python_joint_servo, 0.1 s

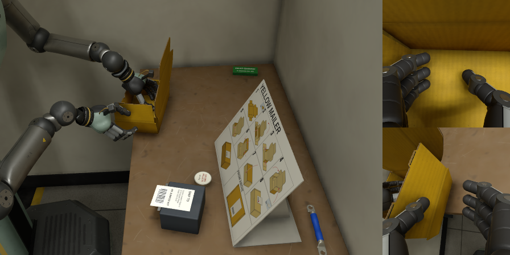R joints 8 38 -72 125 43 -48 138, 447 -43 106, 78 31 -55, 3 -89 -45, 49, tips 0 -34 145, 23 32 147, 0 33 147, -23 32 147. L joints 9 29 -33 105 -23 -64 133, 553 162 27, 56 -5 -83, -31 -94 -16, 47, tips 0 33 145, 23 -32 147, 0 -32 147, -23 -32 147. Torso joints 816. Base. Camera 486 -1057 942, 13 74 -66, 98 -19 -2
right.servo_j([0.139, 0.655, -1.253, 2.177, 0.756, -0.834, 2.415])
right.gripper.move(0.049)
right.move_thumb(0.000, -0.034, 0.145)
right.move_index(0.023, 0.032, 0.147)
right.move_middle(0.000, 0.033, 0.147)
right.move_ring(-0.023, 0.032, 0.147)
left.servo_j([0.149, 0.512, -0.571, 1.839, -0.406, -1.120, 2.324])
left.gripper.move(0.047)
left.move_thumb(0.000, 0.033, 0.145)
left.move_index(0.023, -0.032, 0.147)
left.move_middle(0.000, -0.032, 0.147)
left.move_ring(-0.023, -0.032, 0.147)
torso.move(0.816)
base.move(0.000, 0.000, 0.000)

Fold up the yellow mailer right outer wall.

right.servo_j([0.198, 0.659, -1.208, 2.159, 0.532, -0.885, 2.626])
right.gripper.move(0.050)
right.move_thumb(0.000, -0.035, 0.145)
left.servo_j([0.141, 0.513, -0.561, 1.805, -0.411, -1.068, 2.324])
left.move_ring(-0.023, -0.041, 0.150)
torso.move(0.815)
